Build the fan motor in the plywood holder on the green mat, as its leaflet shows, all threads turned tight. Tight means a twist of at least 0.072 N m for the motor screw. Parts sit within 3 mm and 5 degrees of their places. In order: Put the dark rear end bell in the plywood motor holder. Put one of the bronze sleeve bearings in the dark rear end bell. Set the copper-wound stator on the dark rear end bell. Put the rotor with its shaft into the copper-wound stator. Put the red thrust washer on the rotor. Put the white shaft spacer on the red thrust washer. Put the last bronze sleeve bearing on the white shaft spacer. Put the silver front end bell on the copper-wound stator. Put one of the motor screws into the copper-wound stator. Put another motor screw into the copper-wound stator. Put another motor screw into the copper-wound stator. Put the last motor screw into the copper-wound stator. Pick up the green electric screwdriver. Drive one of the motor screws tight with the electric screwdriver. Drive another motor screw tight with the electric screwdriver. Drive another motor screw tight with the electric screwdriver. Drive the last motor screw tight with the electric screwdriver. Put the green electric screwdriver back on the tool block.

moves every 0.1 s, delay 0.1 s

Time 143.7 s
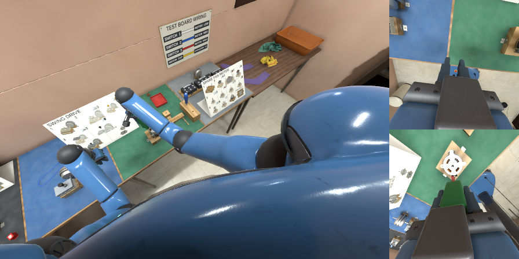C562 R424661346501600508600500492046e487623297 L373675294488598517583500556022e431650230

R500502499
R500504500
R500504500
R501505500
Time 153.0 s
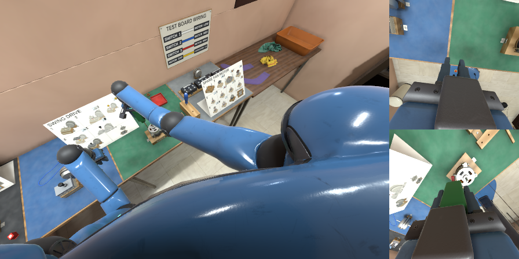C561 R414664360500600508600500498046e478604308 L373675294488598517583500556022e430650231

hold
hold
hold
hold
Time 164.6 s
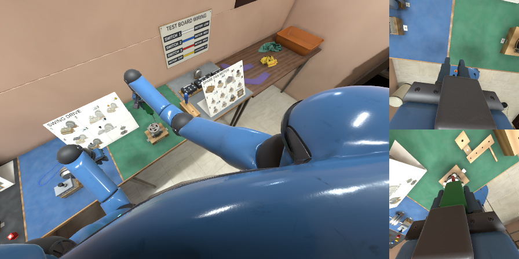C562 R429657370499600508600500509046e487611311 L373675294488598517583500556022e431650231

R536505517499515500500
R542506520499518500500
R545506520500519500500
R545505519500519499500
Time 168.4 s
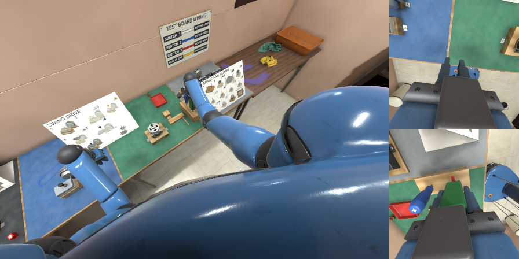C562 R495686400506600505561500421046e519622322 L373675294488598517583500556022e430650230

hold
hold
hold
hold
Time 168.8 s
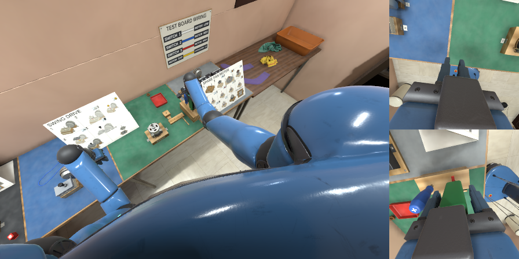C562 R495686400506600505561500421070e519622322 L373675294488598517583500556022e430650230

hold
R499499498
R492499493
R483500487
R474500479
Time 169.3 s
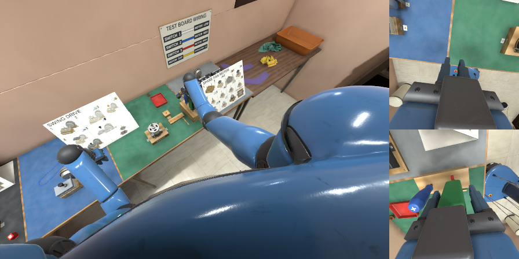C562 R493686399506600505561500421070e518623321 L373675294488598517583500556022e430650230

R467499474
R465500473
R468500475
R476500481
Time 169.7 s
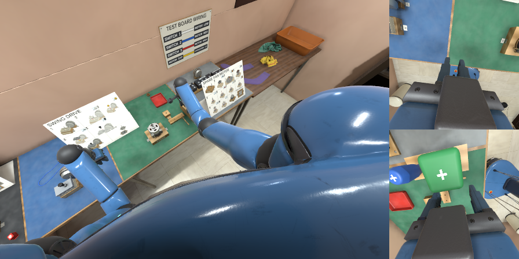C562 R480686389507600505561500421070e513627315 L373675294488598517583500556022e430650231

R485499488
R493500494
hold
hold
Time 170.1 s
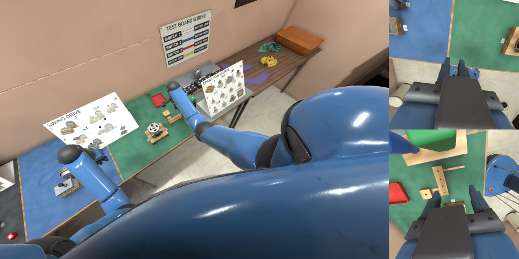C562 R472686383507600505561500421070e510628312 L373676294488598517583500556022e431650231

hold
hold
hold
hold
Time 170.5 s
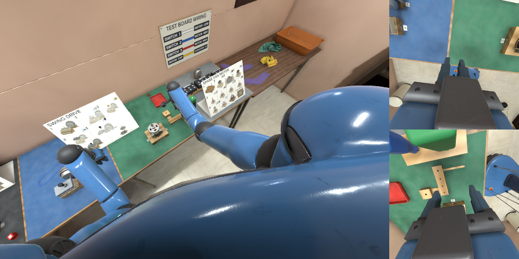C562 R472686383506600505561500421070e510628312 L373675294488598517583500556022e430650230

hold
hold
hold
hold
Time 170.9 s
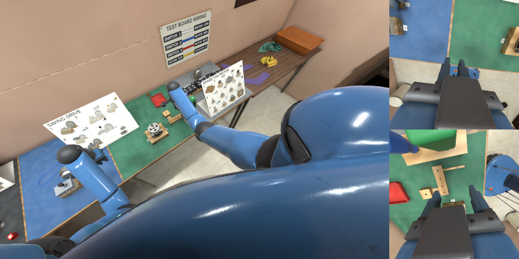C562 R472686383506600505561500421070e510628312 L373675294488598517583500556022e430650230

done
